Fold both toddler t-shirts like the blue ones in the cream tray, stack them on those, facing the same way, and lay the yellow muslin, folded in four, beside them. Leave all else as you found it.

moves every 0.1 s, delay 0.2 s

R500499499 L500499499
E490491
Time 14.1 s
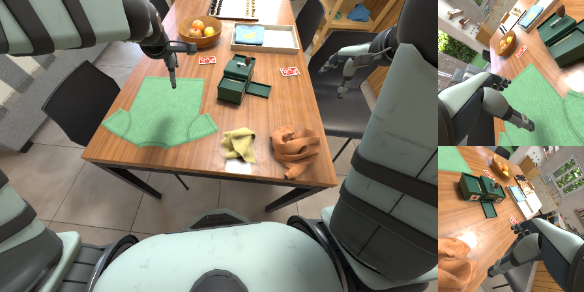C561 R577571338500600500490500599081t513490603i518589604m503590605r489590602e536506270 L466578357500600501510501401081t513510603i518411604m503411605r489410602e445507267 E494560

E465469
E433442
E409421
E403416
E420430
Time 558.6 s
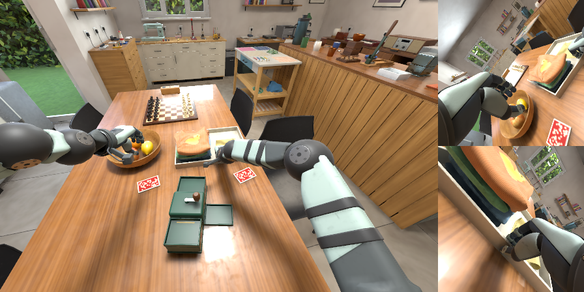C543 R501642382497598517483483597002t513528605i517543605m503542605r488542603e547563304 L435586342503594534493534406029t513481604i518440606m503440605r489440602e388539251 E500542

R500499505
R500499505
R500499505
R499499505
R499499505m500497498
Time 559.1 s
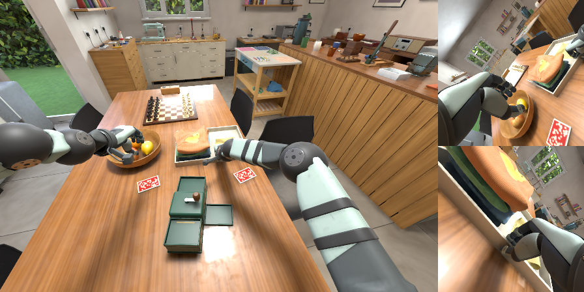C543 R500642385497599517483483597002t513528604i517543605m503542605r489542603e545565304 L435586342503594534493534406029t513481604i518440606m503440605r489440602e388539251 E500542

R499499505
R500498505501500501500
R500498505
R500499504
R500499503500500500500
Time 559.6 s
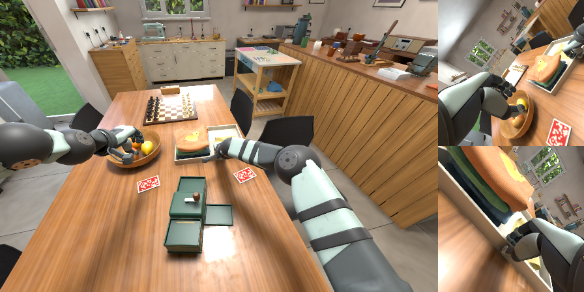C543 R500642387497598517483482597002t513528604i517543605m503542605r489542603e543567304 L435586342503594534493534406029t513481604i518440606m503440605r489440602e388539251 E500542

R500499502
R500498502
hold
hold
hold
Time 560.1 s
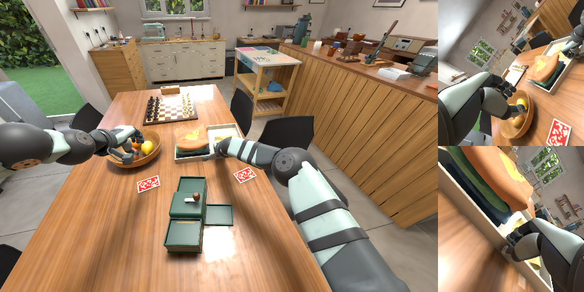C543 R499642389496598517483482597002t513528604i517543605m503542605r489542603e542568304 L435586342503594534493534406029t513481604i518440606m503440605r489440602e388539250 E500542

hold
hold
R502498498t500514496
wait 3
R501498499
R501498500
R501498501
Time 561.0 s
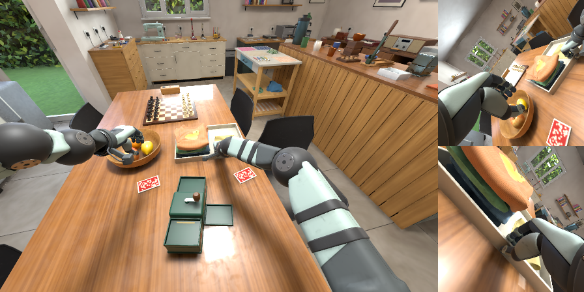C543 R499642389496598517483482597002t513528605i517543605m503543605r489542603e542568304 L435586342503594534493534406029t513481604i518440606m503440605r489440602e388539250 E500542

R500498502500499500500
R500498503
R500498503501499500500
R500498503501498500500
R499498503
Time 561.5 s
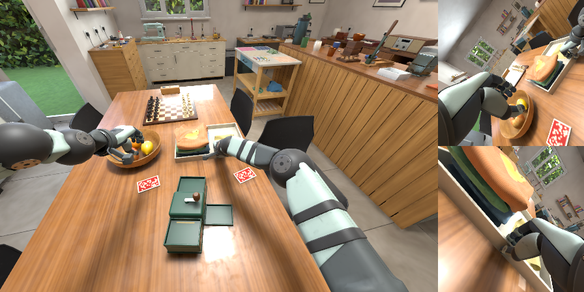C543 R499642391496598517481482596002t512528605i517543605m503543605r489542603e541570304 L435586342503594534493534406029t513481604i518440606m503440605r489440602e388539250 E500542

R499498504500499500500
R500498503500499500500
R500498503500499500500
R500498503500499500500m501496498
R500498503
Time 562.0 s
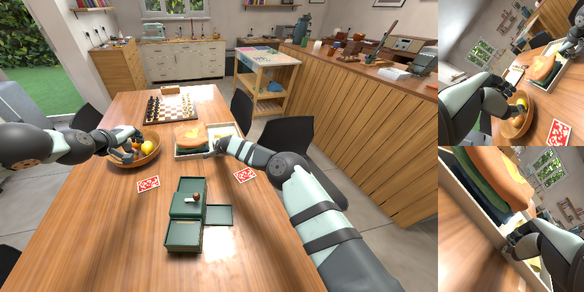C543 R498642393496598517478483596002t513528605i517543605m503542605r489541603e539572304 L435586342503594534493534406029t513481604i518440606m503440605r489440602e388539250 E500542

R500498503501499500500
R500498502
R500498501500499500500
hold
R501498499
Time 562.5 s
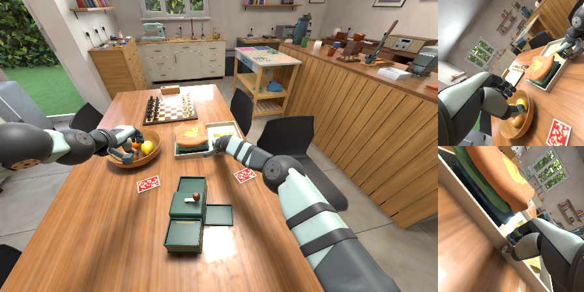C543 R498642395496598517476483596002t513528605i517543605m504542605r489541603e537575304 L435586342503594534493534406029t513481604i518440606m503440605r489440602e388539250 E500542

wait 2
Rt500512496
Rt500506498i500498499m500498499r501498499
Rt500499500i500501500m500501500r500501500
hold
Rt500499500i500501500m500501500r500501500
Ri500501500m500501500r500501500
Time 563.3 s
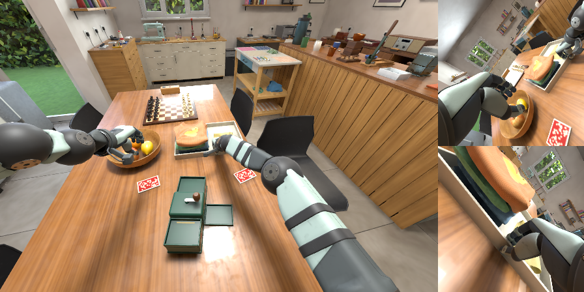C543 R498642395496598517476482596005t513527605i517545605m503543605r489542603e537575304 L435586342503594534493534406029t513481604i518440606m503440605r489440602e388539250 E500542

Rt500498500i500502500m500502500r500502500
Rt500495500i500507500m500507500r500506500
Rt500493500i500510500m500512500r500514501
Rt500496500i500509500r500510499
Rr500507499
Rt500502499r500504499
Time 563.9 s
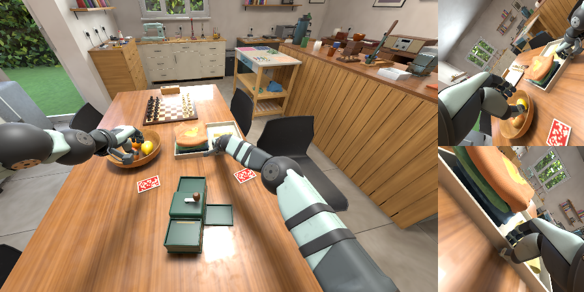C543 R498642396496598517476483596020t513521605i517554605m503554605r489553603e537575304 L435586342503594534493534406029t513481604i518440606m503440605r489440602e388539250 E500542

hold
Rt500501500
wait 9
R501500498
hold
hold
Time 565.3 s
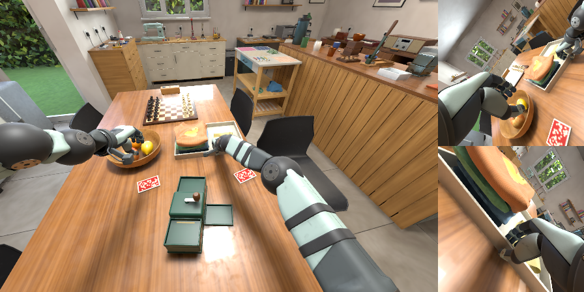C543 R498642395496598517476483596021t513522605i517556605m503556605r489557602e537575304 L435586342503594534493534406029t513481604i518440606m503440605r489440602e388539250 E500542

hold
R501495498
R501491498
R502488498
R502486498500499500500
R502484499
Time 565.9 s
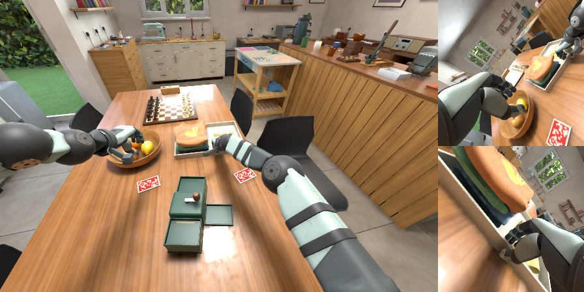C543 R498640395496598517476483596021t513522605i517556605m503556605r489557602e537573304 L435586342503594534493534406029t513481604i518440606m503440605r489440602e388539250 E500542

R501484498
R501485498
R501487498
R502490499
R502493499
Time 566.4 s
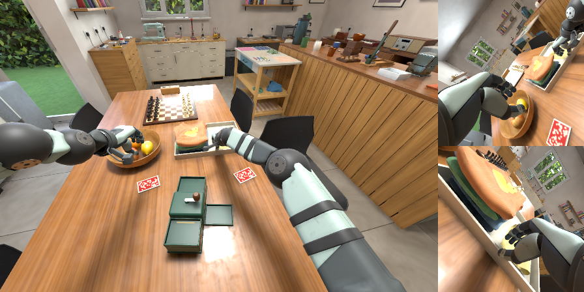C543 R498633395496598517475483595021t513522605i517556605m503556605r489557602e538567304 L435586342503594534493534406029t513481604i518440606m503440605r489440602e388539250 E500542

hold
R501498498
hold
hold
R505492497501500500500t500499500i500502500m500502500r500501500 Lt500502500i500499500m500498500r500498500
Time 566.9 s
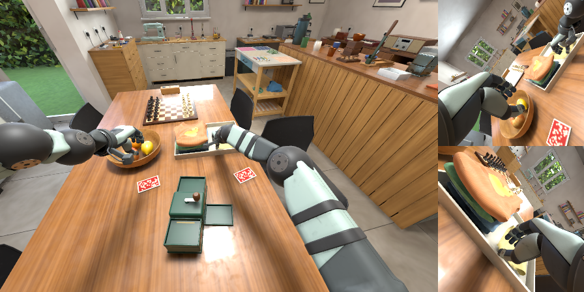C543 R498630395496598517475483595021t513522605i517556605m503556605r489557602e539566303 L435586342503594534493534406029t513481604i518440606m503440605r489440602e388539250 E500542

R509485495502499500500t500495500i500506500m500505500r500505500 Lt500505500i500495500m500495500r500495500
R514479493502499500500t500492500i500509500m500509500r500508500 Lt500508500i500492500m500491500r500492500
R517475491502499501500t500489500i500511500m500511500r500511500 Lt500511500i500489500m500489500r500490500
R518473489503499501500t500488500i500511500m500511500r500511500e527477496 Lt500512500i500489500m500489500r500489500
R519474488503499501500t500488500i500511500m500511500r500511500 Lt500512500i500488500m500489500r500488500
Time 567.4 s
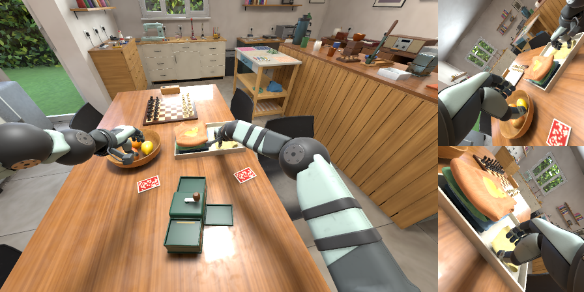C543 R503622393495598520474480595036t513515605i517564605m503564605r489565602e546557302 L435586342503594534493534406043t512488604i518432606m503432605r489432602e388539250 E500542

R519476488t500488500i500511500m500511500r500511500 Lt500512500i500489500m500489500r500488500
R519477488502499501500t500488500i500511500m500512500r500512500 Lt500512499i500489499m500488500r500489500
R519478487t500488499i500510500m500512500r500512500 Lt500511498i500489498m500488500r500492500
R519479486502500500500t500489498i500510499m500512500r501509500 Lt500508499r500493500
R519479485502500500500i500508499r501507500 Li500496499r500495499
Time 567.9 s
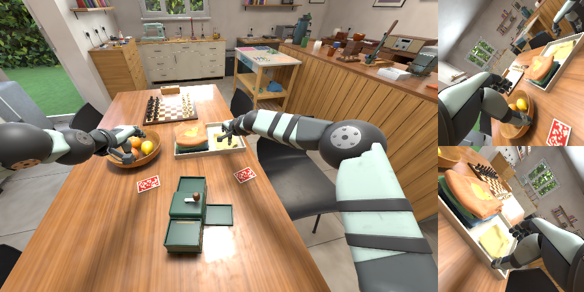C543 R512610387493597524473475593072t512497605i518581605m503582605r489582603e561545298 L435586342503594534493534406079t512506604i518415605m503414605r489415603e388539250 E500542

R520480484502500501500
R521481484502500501500r500503500
R521481483502500501500t500499500
R520482482502500501500
R520483481502500500500
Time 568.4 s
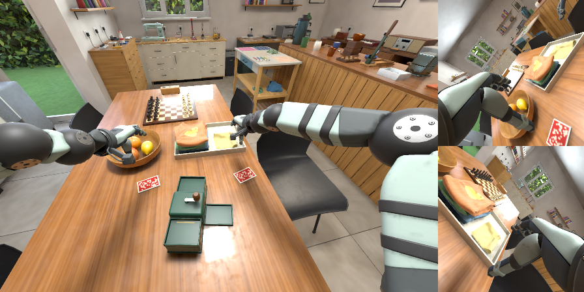C543 R523599379492596528474471592081t512490603i518589604m503590605r490590602e573536290 L435586342503594534493534406081t512511603i518411604m503410605r489410602e388539250 E500542

R521483480502500500500
R522483480
R522484479501500501500e526496481
R522486479502500501500
R521487479
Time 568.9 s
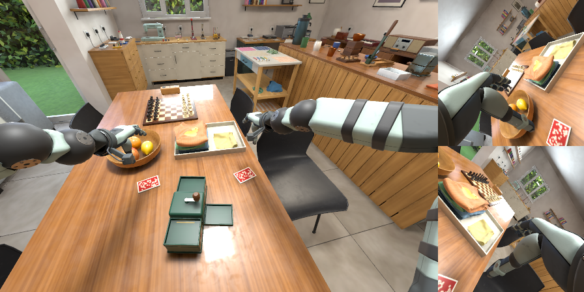C543 R533591369491595531474468591081t512489603i518589604m503590605r490590602e586531279 L435586342503594534493534406081t512511603i518411604m503410605r489410602e388539251 E500542

R518489480501500500500
R514492484
R510495489
R505497494500500500500
hold
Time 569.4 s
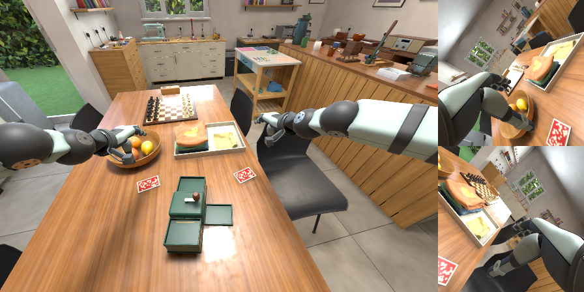C543 R542586361491594533474466590081t512490603i518589604m503590605r490590602e596530270 L435586342503594534493534406081t512511603i518411604m503410605r489410602e387539251 E500542

hold
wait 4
R500499500
hold
hold
hold
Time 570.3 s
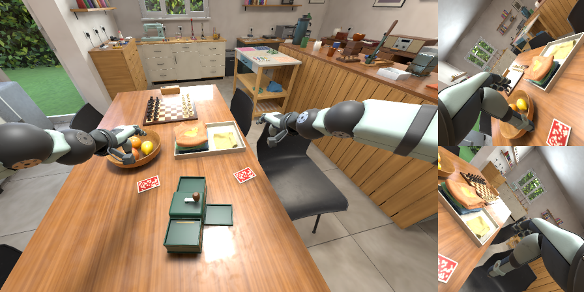C543 R542586361491594533474466590081t512490603i518589604m503590605r490590602e596530270 L435586342503594534493534406081t512511603i518411604m503410605r489410602e387539251 E500542

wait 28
B496499500
B486497500
B474495500
B463493500
B454492500
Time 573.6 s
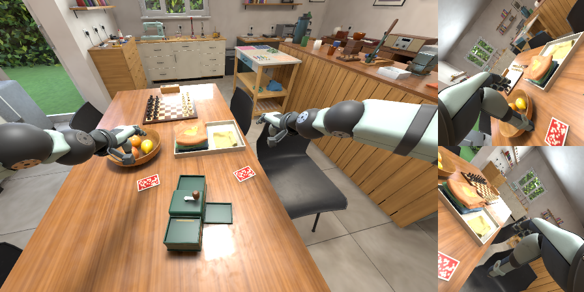C543 R542586360491594532474466590081t512490603i518589604m503590605r490590602e596530270 L435586341503594534493534406081t512511603i518411604m503410605r489410602e387539251 E500542

B445490500
B440489499
B437488499
R501500499 B435488500
B435488500
